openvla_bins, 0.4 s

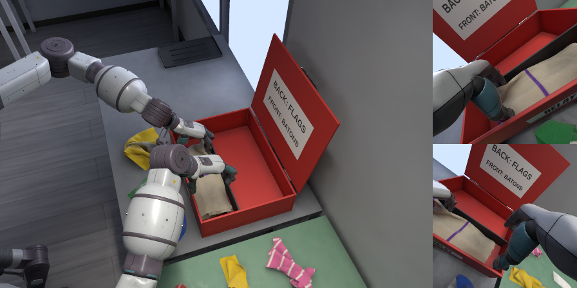R -21 126 1219, 2 62 79, 92 -32 23, 96, tips 21 0 154, 30 116 155, 5 116 154. L -83 21 1478, 2 62 79, -97 21 -14, 72, tips 21 -13 153, 30 -105 155, 6 -105 154. Base. Camera 1254, 0 -63 -78

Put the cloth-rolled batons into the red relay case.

128 128 128 128 128 128 208 128 128 128 128 128 128 128 128 128 128 126 127 128 128 128 178 129 131 127 128 127 128 128 127 128 128 128 128
